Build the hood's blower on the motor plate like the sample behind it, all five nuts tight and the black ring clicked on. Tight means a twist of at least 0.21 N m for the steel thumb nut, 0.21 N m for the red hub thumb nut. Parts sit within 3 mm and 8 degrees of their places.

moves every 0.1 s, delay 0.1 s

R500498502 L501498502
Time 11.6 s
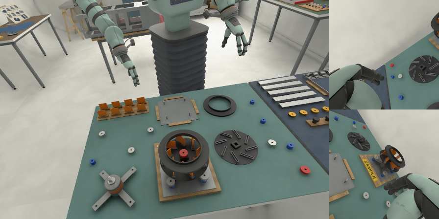C542 R455602421500600500547500412081t513490603i518589604m503590605e405506477 L563577418500600500453500588081t513510603i518411604m503411605e599539498

B501496495
B504487482
L498499500 B508476465
B511465451
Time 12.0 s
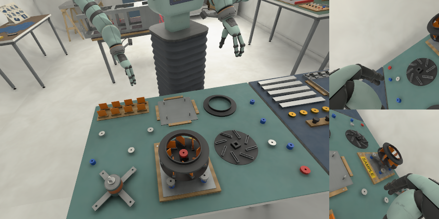C542 R449602422499600500544500410081t513490603i518589604m503590605e402506478 L557576415499600500456500590081t513510603i518411604m503411605e596539494

B513457441
B514453435
B514454434
B512458439
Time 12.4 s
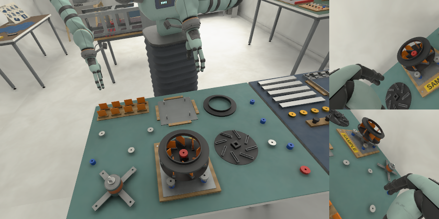C542 R411603422500600501527501404081t513490603i518589604m503590605e378506486 L516577395500600501473499596081t513510603i518411604m503411605e572539469

B510465450
B508475465
B504487481
hold
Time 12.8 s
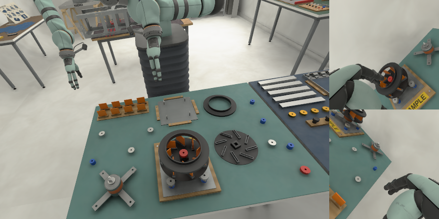C542 R384603428501600500514500401081t513490603i518589604m503590605e359506497 L484577388501600500486500599081t513510603i518411604m503411605e550539450

hold
hold
hold
hold
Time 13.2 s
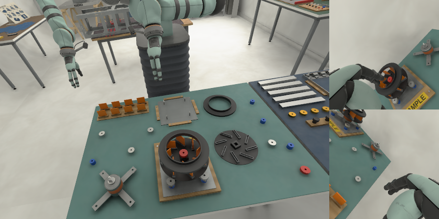C542 R386602429500600500514500401081t513490603i518589604m503590605e358506498 L487577388500600500487500599081t513510603i518411604m503411605e548539449

hold
hold
hold
hold
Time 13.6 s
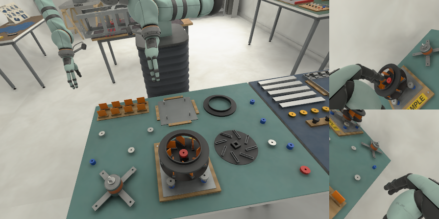C542 R384603428500600500513500401081t513490603i518589604m503590605e358506498 L484577388500600500487500599081t513510603i518411604m503411605e547539449

hold
hold
Li501500500
Lm501500500
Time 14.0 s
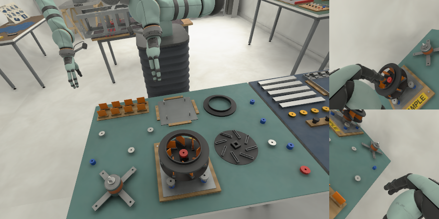C542 R385602428500600500513500401081t513490603i518589604m503590605e358506498 L485577388500600500487500599081t513510603i518411604m503411605e547539449

Li502500500m502500500
hold
hold
hold
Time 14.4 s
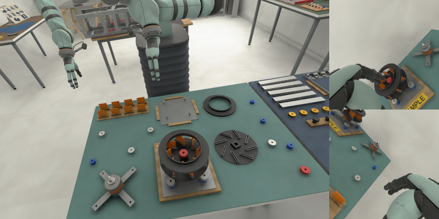C542 R385603428500600500513500401081t513490603i518589604m503590605e358506498 L485577388500600500487500599081t513510603i520411604m505411605e547539449

hold
R500498500 L502499502i500501500
R505500493499498501500t500506501i500494501m500494500e490532514 L511504504t500494501i500509501m500506500
R514503485500495500500t500511501i500489501m500488500e488549512 L522510507t500489501i500514501m500512500
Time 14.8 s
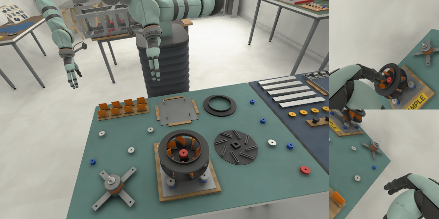C542 R385603427500600500514500401081t513490603i518589604m503590605e358507498 L486577388500600500487500599081t513510603i520412604m505411605e547539449

R525506473500491499500t500511501i500488501m500488500 L535517511t500488501i500514501m500512500
R535508462500487500500t500512500i500489500m500488500 L547522513t500488500i500512500m500512500
R540509456500485501500t500511500i500489500m500488500 L553526514t500489500i500511500m500512500
R540509454499485500500t500512500i500489500m500489500 L554527515t500489500i500504500m500511500
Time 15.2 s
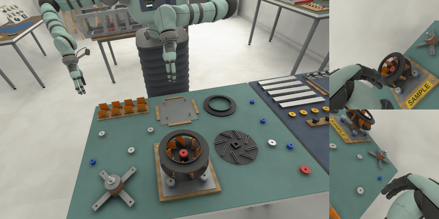C542 R397607415500600501529501404059t513503605i518575606m503575605e355531497 L502586393500600499487501599057t513496605i520429606m505425605e562546452

R539509454499485500500t501516499i500491499m500495499 L554527516t500494500i500504500m500505500
R537509455499486500500t500501500i500499500m500499500 L553527517t500496500m500504500
R535508456498487500500t500503500i500497500m500498500 L552526517t500495499i500504499m500503499e542508527
R533508459498487500500t499497500i500501500 L553526516t501480496i499511498m500510497e540505529
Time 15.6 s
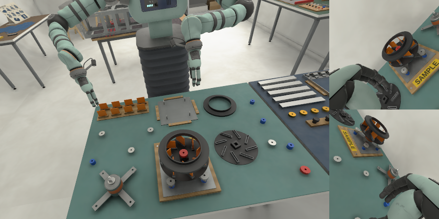C542 R414612395500600501549501413040t513514604i518566605m503568605e364550478 L525598400500600500487500599043t513489605i520434606m505433605e583553463

R526506468499490500500i500499500 L553526516t500498500i500502500m500502500e537504531
R517503479499494500500t500499500 L553527516t500503501i500498501m500498501e534503533
R508500490 L553527516i501494501e530501533
L552526516e527499532
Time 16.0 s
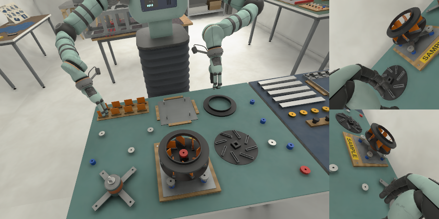C542 R425615382500600501561500421040t512513604i518565605m504566605e377557464 L548611407500600500487500599035t513484604i520437605m505436605e600555477

R498498501499500500500 L552526516500500500500e524498531
L552526515e520497529
L552526515e517496527
L552527515e514496524
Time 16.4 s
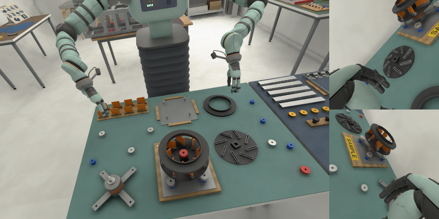C542 R425615382501600500561500421040t513513604i518565605m504566605e377558464 L571623414500600500487500599039t513486605i520434605m505434605e610554492

L552528515
L551528515
L548529515
L543530514
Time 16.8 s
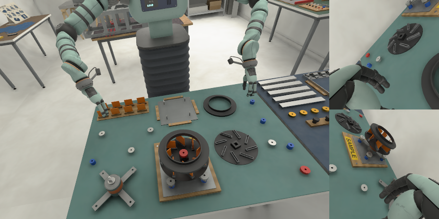C542 R425615382500600500561500421040t513513604i518565605m504566605e377558464 L593636421500600500487500599039t513486605i520434605m505434605e615553502

R500499501 L529527509
R500499501 L515522505
L505511502
L500502501
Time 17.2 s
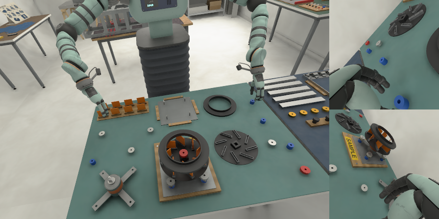C542 R425615382500600500561500421040t513513604i518565605m504566605e378558464 L604647425500600500487500599039t513486605i520434605m505434605e614556504

hold
hold
hold
hold
R499497502 L500497501
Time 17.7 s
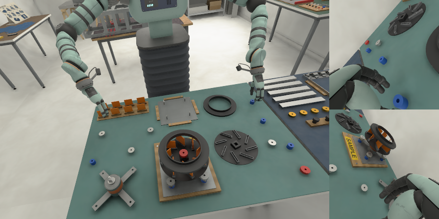C542 R425615382500600500561500421040t513513604i518565605m504566605e377558464 L604647425500600500487500599039t513486605i520434605m505434605e614557504

hold
hold
hold
L499504501t500493500i500505500m500505500
L498509500
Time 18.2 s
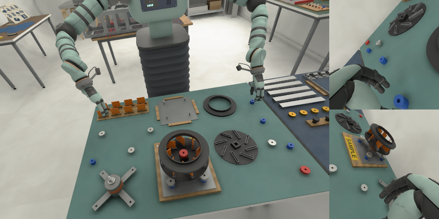C542 R425615382500600500561500421040t513513604i518565605m504566605e377557464 L604647425500600500487500599039t513486605i520434605m505434605e614557504

L499511500i500505500m500505500
L499511501t500494500i500505500m500505500
L499509501t500495500i500505500m500505500
L500506501t500495500i500505500m500505500
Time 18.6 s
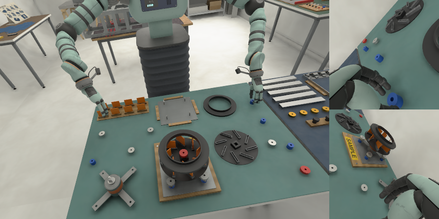C542 R425615382500600500561500421040t513513604i518565605m504566605e377557464 L604652424500600500487500599027t513479605i520440605m505440605e612561503

Lt500495500i500506500m500505500
Lt500495500i500506500m500505500
Li500504500m500505500
Lt500500499i500500499m500505500
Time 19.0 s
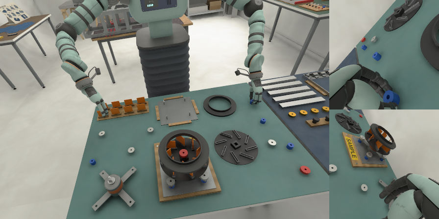C542 R425615382500600500561500421040t513513604i518565605m504566605e377557464 L604654424500600500487500599016t513475605i520445606m505446605e611562503

L499497501t500494498i499504499m500502499
L494490500t501487496i499507498m500503498
L487482498t501482495i498509498m500505497
L469479496t501486496i499507498m500505498
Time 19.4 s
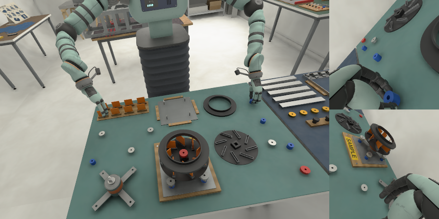C542 R425615382500600500561500421040t513513604i518565605m504566605e377557464 L603652424500600500487500599015t513474605i520446606m505448605e612561503

L452480494i499508498e496503494
L443484493t502487496e491508489
L440487491t502485495i498509497m499506497
L440488491t502484495i498510497m499507497
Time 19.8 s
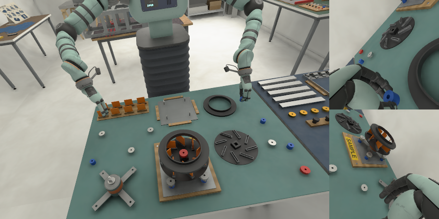C542 R425615382500600500561500421040t513513604i518565605m504566605e377557464 L585645421500600500487500599013t512473605i521446606m506448605e610562501

L440489492t503483494
L440489492
L440489492i498510497e470516477
L440490492e467514475
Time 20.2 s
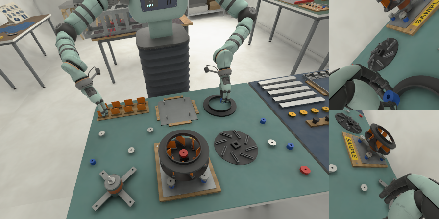C542 R425615382500600500561500421040t513513604i518565605m504566605e377557464 L558640416500600500487500599013t512473605i521446606m505448605e601571493

L440491492e463515476
L441495492e459515478
L445498492e458512480
L459503494
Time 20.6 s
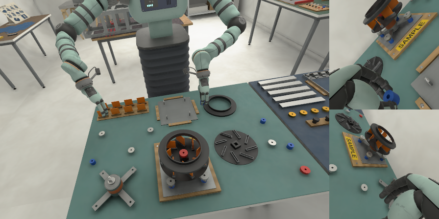C542 R424615382500600500561500421040t513513604i518565605m504566605e377557464 L532637411500600500487500599013t513473604i520446606m505448605e585577483

L476509498
L490507500
L498503501
hold
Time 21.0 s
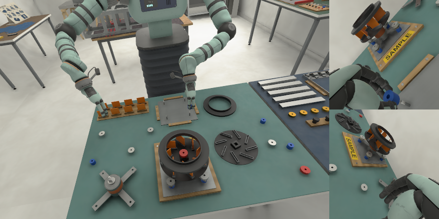C542 R424615382501600500561500421040t513513604i518565605m504566605e377557464 L519640409500600500487500599013t513473604i520446606m505448605e574580478

hold
hold
hold
hold
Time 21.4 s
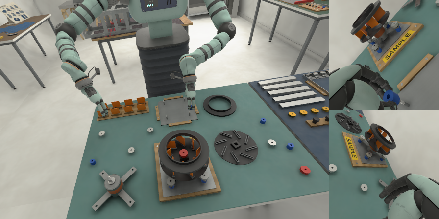C542 R424615382501600500561500421040t513513604i518565605m504566605e377557464 L519641409500600500487500599013t513473604i520446606m505448605e574581479

L502498501
R501498501
hold
hold
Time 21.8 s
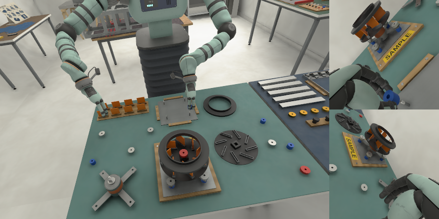C542 R424615382501600500561500421040t513513604i518565605m504566605e377557464 L520641409500600500487500599013t513473604i520446606m505448605e574581479

L501505501
L501512501
L501512501
L500509501
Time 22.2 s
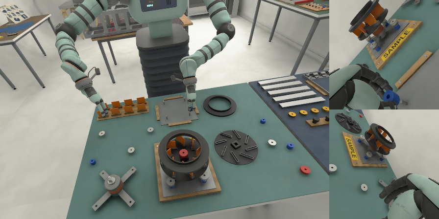C542 R424615382501600500561500421040t513513604i518565605m504566605e377557464 L520644409500600500487500599013t513473604i520446606m505448605e573581479

L500505501
hold
hold
Lt502484494i498511496
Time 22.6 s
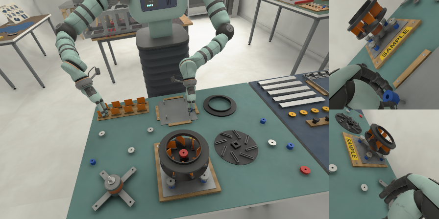C542 R424615382501600500561500421040t513513604i518565605m504566605e377557464 L520645409500600500487500599013t513473604i520446606m505448605e572582479

L501501502
L501496502
L501491502
L501487501
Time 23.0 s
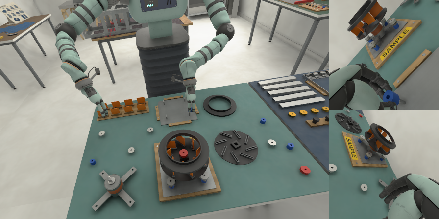C542 R424615382501600500561500421040t513513604i518565605m504566605e377557464 L520645409500600500487500599013t512473604i520447605m505448605e572582479

L501487501
L501491501
L501496501
hold
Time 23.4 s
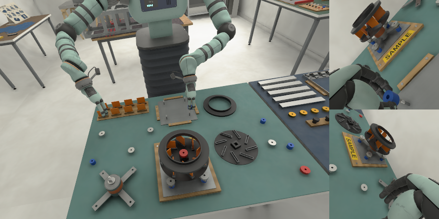C542 R424615382501600500561500421040t513513604i518565605m504566605e377557464 L520641409500600500487500599013t512473604i520447605m505448605e574581479

hold
L500505501
L499512500e495500498
L499512500e495500498
L500509501e496501499
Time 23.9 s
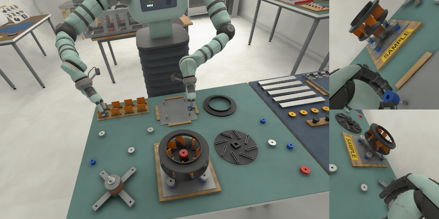C542 R424615382501600500561500421040t513513604i518565605m504566605e377557464 L519644409500600500487500599013t512473604i520447605m505448605e572581479

L501504501
L501500501
hold
hold
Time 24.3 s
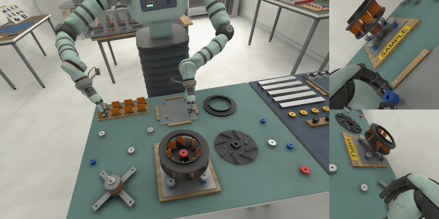C542 R424615382501600500561500421040t513513604i518565605m504566605e377557464 L519646409500600500487500599013t512473604i520447605m505448605e571582479

L501505501
L501512501
L501514501
L501512501
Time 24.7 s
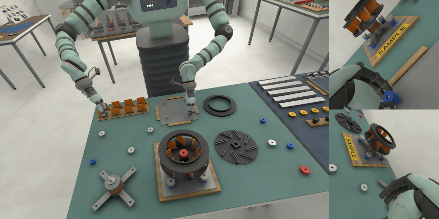C542 R424615382501600500561500421040t513513604i518565605m504566605e377557464 L519650409500600500487500599013t512473604i520447605m505448605e570582479

L501507501
hold
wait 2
Lt501491498i499506499m500503499
Lt499500500i500501500m500501500
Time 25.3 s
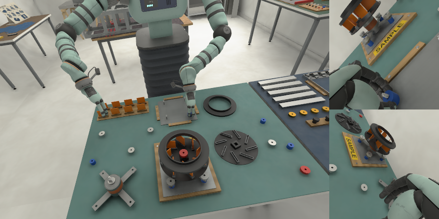C542 R424615382501600500561500421040t513513604i518565605m504566605e377557464 L519653409500600500487500599013t512473604i520447605m505448605e569583479

Lt500501500i500499500m500499500
Lt500501500i500498500m500498500
L501498502t500502500i500498500m500497500
L501495502t500502500i500497500m500497500
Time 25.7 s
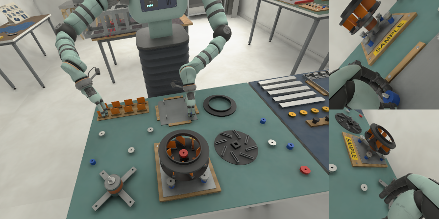C542 R424615382501600500561500421040t513513604i518565605m504566605e377557464 L519653409500600500487500599017t512475605i520445606m505447605e569583479

L502487501t500509500i500492500m500492500
L507480499t501511500i500490500m500490500
L524479495500498500500i500492499e520489499
L542482490500496500500m501495500e528485500
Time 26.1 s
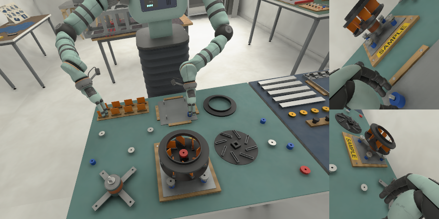C542 R424615382501600500561500421040t513513604i518565605m504566605e377557464 L520648409500600500487500599030t512482605i520438606m505440605e571582479

L555487486500495500500e531484502
L562492485500495500500e531484503
L563494485499495501500m500499500e527484503
L563495485499494500500e523484503
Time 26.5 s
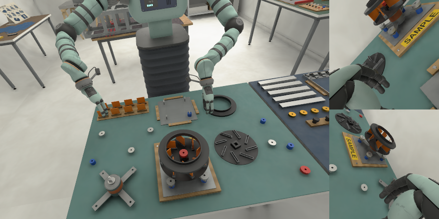C542 R424615382501600500561500421040t513513604i518565605m504566605e377557464 L543643403500600500480500598040t513487605i520434605m506435605e585576480

L564496485500494500500
L563497485500494500500
L563496484500494500500
L563497484500494500500
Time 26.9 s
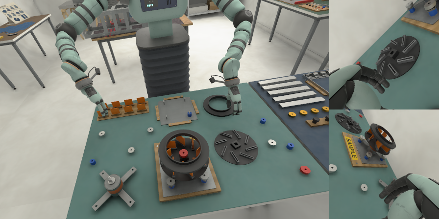C542 R424615382501600500561500421040t513513604i518565605m504566605e377557464 L570642397499600500472500596040t513487605i520434605m505434605e594569482

L562501485500494499500
L557505487500495499500
L540511491499497500500
L522513495499498499500
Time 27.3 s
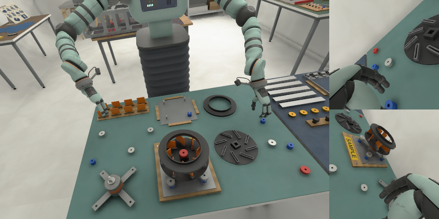C542 R425615382500600500561500421040t513513604i518565605m504566605e377557464 L597643391499600501464499593040t513487605i520434605m505434605e594565478

L508509499
hold
hold
hold
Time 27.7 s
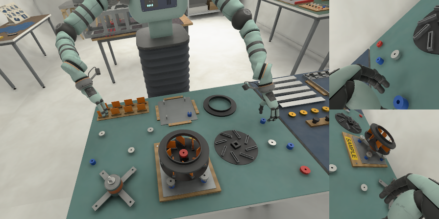C542 R424615382500600500561500421040t513513604i518565605m504566605e377557464 L604647389500600500462500593040t513487605i520434605m505434605e588566475

hold
hold
hold
L499498502
hold
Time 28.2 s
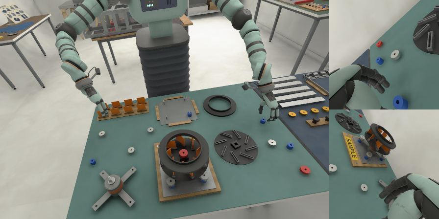C542 R425615382500600500561500421040t513513604i518565605m504566605e377557464 L603647389500600500462500593040t513487605i520434605m505434605e588566475

L499498502
hold
hold
hold
R500498501e500503499 L500497501e504499499
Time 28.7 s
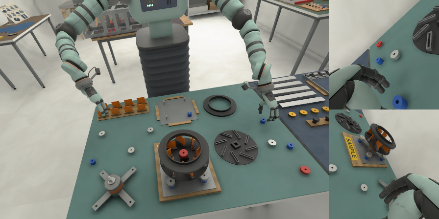C542 R425615382500600500561500421040t513513604i518565605m504566605e377557464 L603647389500600500462500593040t513487605i520434605m505434605e588566475

R500497501e499505499 Le509501501
Re497507498 Le512506503
Re496507498 Le514508504
Re495508498 Le515509505
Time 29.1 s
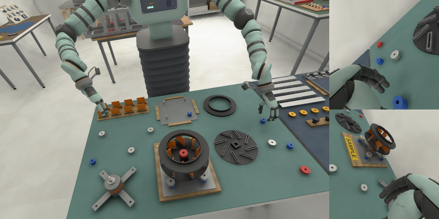C542 R424615382500600500561500421040t513513604i518565605m504566605e376559464 L603647389500600500462500593040t513487605i520434605m505434605e592567476

Re495509497 Le516509504
Re495510497 Le515510504
Re495510497 Le514510503
Re496508497 Le512509503
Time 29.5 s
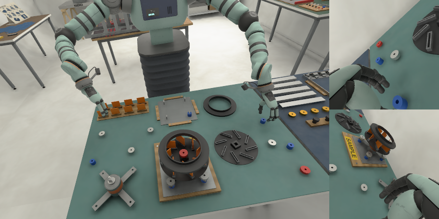C542 R425615382500600500561500421040t513513604i518565605m504566605e374563463 L603647389500600500462500592040t513487605i520434605m505434605e599571478

Re496508497 Le510509502
R500498501e497507497 Le508508501
Re498507497 L500499501e506507500
R500499501e499505498 L500499501e504505500
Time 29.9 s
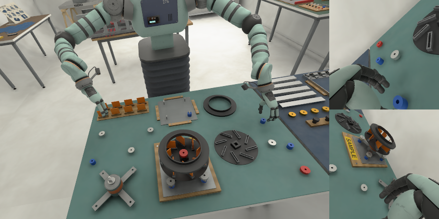C542 R425615382500600500561500421040t513513604i518565605m504566605e372566463 L603647389500600500462500593040t513487605i520434605m505434605e604575480

Re500504498 Le502503499
hold
hold
hold
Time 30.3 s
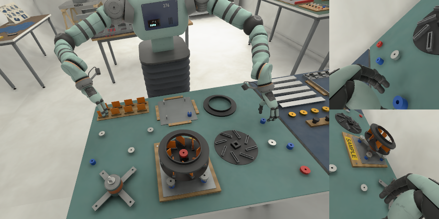C542 R425615382500600500561500421040t513513604i518565605m504566605e371568462 L603647389500600500462500593040t513487605i520434605m505434605e606577480

hold
hold
L499505501t500495500i500504500m500504500
L499510501t500494500i500505500m500505500
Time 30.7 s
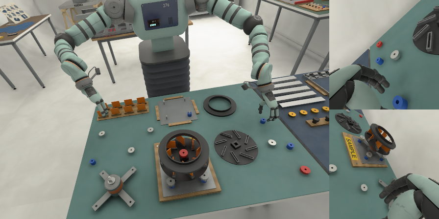C542 R425615382500600500561500421040t513513604i518565605m504566605e371568462 L603647389500600500462500593040t513487605i520434605m505434605e606576480

L500512501m500505500
L499512501t500495500i500504500m500505500
L499510501t500495500i500504500m500505500
L500506501i500504501m500505500
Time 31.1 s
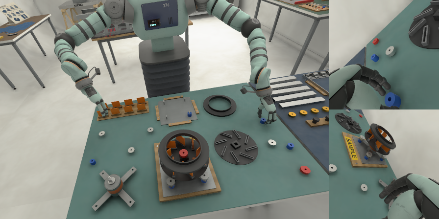C542 R425615382500600500561500421040t513513604i518565605m504566605e371568462 L603653389500600500462500593028t513481605i520439605m505440605e603579479

L500502501t500495500i500504501m500505500
Lt500495500i500504500m500505500
Lt500495500i499507500m500505500
Lt500499500i499507500m500501500
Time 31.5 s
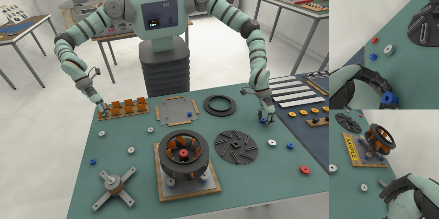C542 R425615382500600500561500421040t513513604i518565605m504566605e371568462 L603654389500600500462500593018t513476605i520444606m505446605e602580479

L499498502
L494490502t500497499i500502499m500502499
L486482503t500490497i500503498m500504498
L468480506500502501500t501487496i500504498m500506498
